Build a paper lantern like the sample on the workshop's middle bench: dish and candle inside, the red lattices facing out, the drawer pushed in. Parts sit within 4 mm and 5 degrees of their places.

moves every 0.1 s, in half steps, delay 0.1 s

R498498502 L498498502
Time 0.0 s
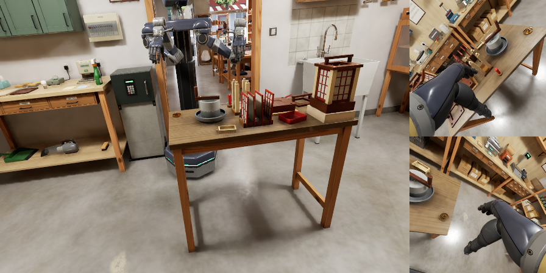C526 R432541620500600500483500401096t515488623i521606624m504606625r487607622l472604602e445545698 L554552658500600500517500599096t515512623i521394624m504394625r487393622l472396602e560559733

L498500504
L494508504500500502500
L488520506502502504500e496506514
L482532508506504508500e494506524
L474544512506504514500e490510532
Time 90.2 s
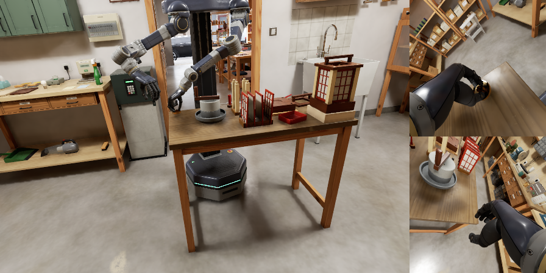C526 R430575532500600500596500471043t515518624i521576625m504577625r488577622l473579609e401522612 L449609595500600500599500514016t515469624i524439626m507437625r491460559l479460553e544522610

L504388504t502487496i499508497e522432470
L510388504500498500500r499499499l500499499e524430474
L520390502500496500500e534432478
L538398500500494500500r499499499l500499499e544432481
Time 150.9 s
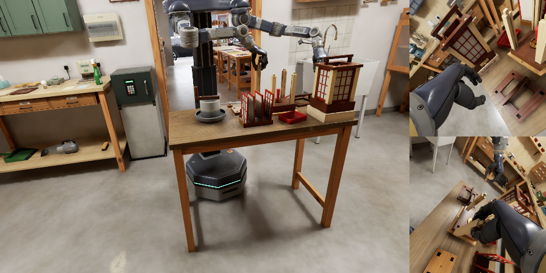C526 R584562602501600501599499514017t515529624i524561625m506561626r490542556l478542551e488511566 L671575615500600500502500600033t514478624i524429626m506429626r490460566l479461559e630514703

R522534502e522518512
R502524500
R496508500
hold
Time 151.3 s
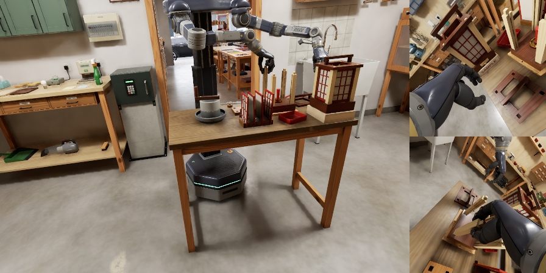C526 R590568603502600500599498514017t515529624i524561625m506561626r490542556l478542551e490513568 L671575615500600500502500600033t514478624i524429626m506429626r490460566l479461559e630514703

hold
hold
R496504502
R496508502498502500500
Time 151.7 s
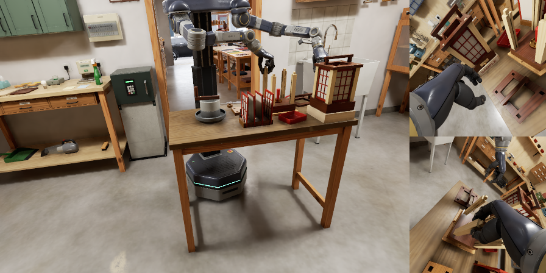C526 R590568603503600500599497514017t515529624i524561625m506561626r490542556l478542551e490514568 L671575615500600500502500600033t514478624i524429626m506429626r490460566l479461559e630514703

R496510500
R496510502498500500500
R496510502
R496510502
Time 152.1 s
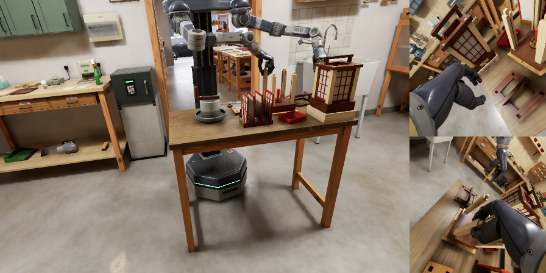C526 R590570603502600499599498514017t515529624i524561625m506561626r490542556l478542551e491515568 L671575615500600500502500600033t514478624i524429626m506429626r490460566l479461559e630514703

R496510500
R496508500
R498508502
R498510502
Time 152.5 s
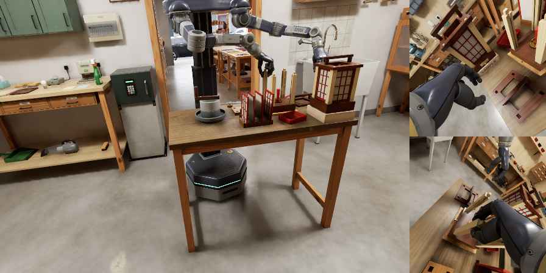C526 R590573603502600498599498513017t515529624i524561625m506561626r490542556l478542551e490516569 L671575615500600500502500600033t514478624i524429626m506429626r490460566l479461559e630514703

hold
R496502502t503519494i497490496m499490495r500501500
hold
hold
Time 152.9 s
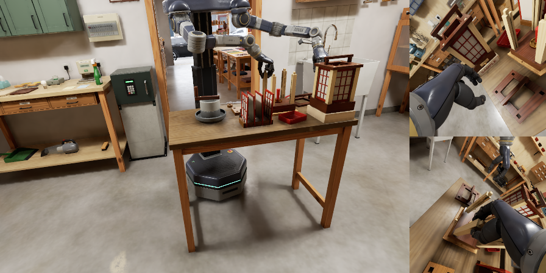C526 R590574603502600498599498514017t516529624i523561625m506561625r490543556l478542551e490517569 L671575615500600500502500600033t514478624i524429626m506429626r490460566l479461559e630514703

R498496500t502518495i499491497m500492497
Rt501508498i500496499m500496499
R498494502t500499500i500501500m500501500
R498492502t500498500i500502500m500502500
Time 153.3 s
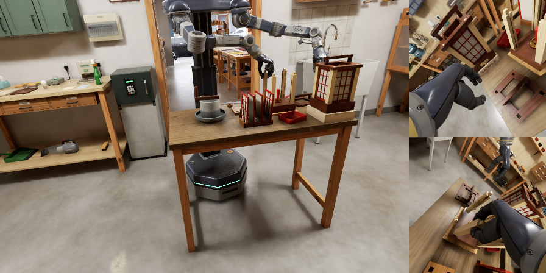C526 R590574603502600498599498514018t516528624i523561625m506561625r490543556l478542551e490517569 L671575615500600500502500600033t514478624i524429626m506429626r490460566l479461559e630514703

R498476502t500497500i500503500m500503500
R496458500t500497500i500504500m500504500e502474492
R492440492t500495500i500507500m500508500r500499502l500499501e498462488
R486430476t500497500r500498506l501498505
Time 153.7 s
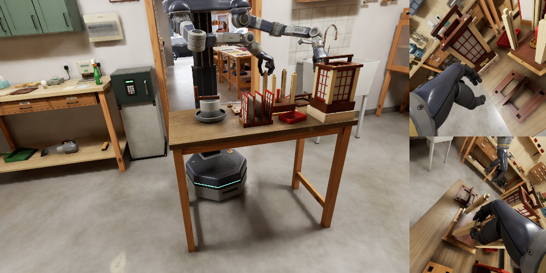C526 R589567602502600498599498514025t516525624i523565625m506565625r490543556l478542551e490512567 L671575615500600500502500600033t514478624i524429626m506429626r490460566l479461559e630514703

R473442444t499499500r500499504l501497505
R461464410502500500500i501502500r500497504l501498505
R455488391502500498500r500498504l500500503
R453506389l500500503e440514493
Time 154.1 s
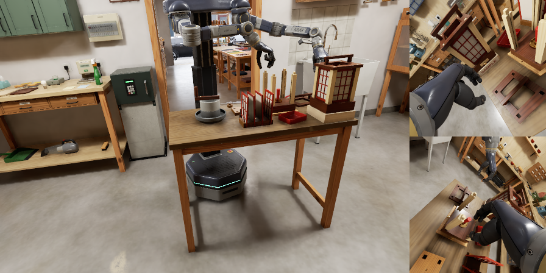C526 R584557587503600499599497513033t515523624i524570625m506571625r490540562l479539556e479510564 L671575615500600500502500600033t514478624i524429626m506429626r490460566l479461559e630514703

R453516391502500498500e448516497
R455520393r500501502e456520501
R457524397500498498500l500500501e470522504
R457532403500498498500e478524506
